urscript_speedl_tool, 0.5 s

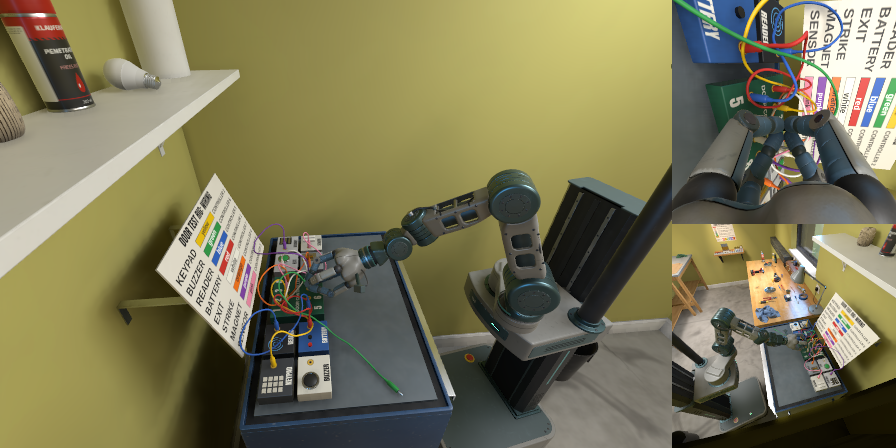R -76 612 623, -89 45 -7, -38 -63 68, 6, tips 0 -12 156, 13 0 156, 0 13 157, -13 0 156. Base. Camera 1676, -1 55 83, 100 1 0

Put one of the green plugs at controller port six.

speedl(in_tool([-0.010, -0.007, 0.034, 0.00, 0.00, 0.00]), a=5)
rq_move(255)
set_thumb([0.000, 0.000, 0.000])
set_index([0.000, 0.000, 0.000])
set_middle([0.000, 0.000, 0.000])
set_ring([0.000, 0.000, 0.000])
set_base([0.000, 0.000, 0.000])
